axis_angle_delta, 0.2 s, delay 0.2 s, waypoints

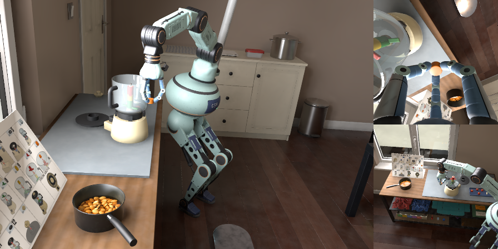R 95 -659 243, 1 -1 -100, 88 -48 1, 22, tips 0 -18 146, 16 9 146, -16 10 146. Base. Camera 931 -1665 694, -50 77 -39, 82 57 9

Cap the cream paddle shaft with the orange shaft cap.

position: -1.2 0.5 5.1; rotation: -0.37 0.17 0.91 0.4; gripper: 0.6; thumb: 0.0 1.0 -0.4; index: -1.3 -0.8 -0.7; middle: 1.3 -0.6 -0.6
base: 0.0 0.0 0.0
